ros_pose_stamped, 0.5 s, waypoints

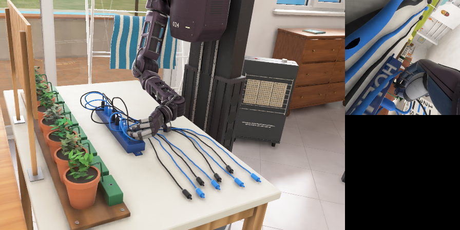R 439 128 53, 85 -48 -23, 50 87 3, 9, tips 13 28 104, 20 49 105, 5 50 105, -8 37 47, -18 35 43. Base. Camera 1025 857 536, -66 -63 -40, -72 69 9
pose: {position: {x: 0.4395, y: 0.1283, z: 0.0530}, orientation: {x: 0.212, y: 0.756, z: -0.149, w: 0.602}}
gripper: {position: 0.0089}
thumb: {thumb_x: 0.0127, thumb_y: 0.0281, thumb_z: 0.1043}
index: {index_x: 0.0199, index_y: 0.0493, index_z: 0.1052}
middle: {middle_x: 0.0054, middle_y: 0.0499, middle_z: 0.1053}
ring: {ring_x: -0.0081, ring_y: 0.0365, ring_z: 0.0468}
little: {little_x: -0.0181, little_y: 0.0347, little_z: 0.0428}
base: {forward: 0.0000, left: 0.0000, turn_left: 0.000}

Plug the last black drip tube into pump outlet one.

pose: {position: {x: 0.4395, y: 0.1279, z: 0.0520}, orientation: {x: 0.212, y: 0.756, z: -0.149, w: 0.601}}
gripper: {position: 0.0000}
thumb: {thumb_x: 0.0138, thumb_y: 0.0434, thumb_z: 0.0992}
index: {index_x: 0.0185, index_y: 0.0415, index_z: 0.1023}
middle: {middle_x: 0.0048, middle_y: 0.0420, middle_z: 0.1016}
ring: {ring_x: -0.0082, ring_y: 0.0367, ring_z: 0.0465}
little: {little_x: -0.0175, little_y: 0.0339, little_z: 0.0434}
base: {forward: 0.0002, left: 0.0001, turn_left: 0.000}
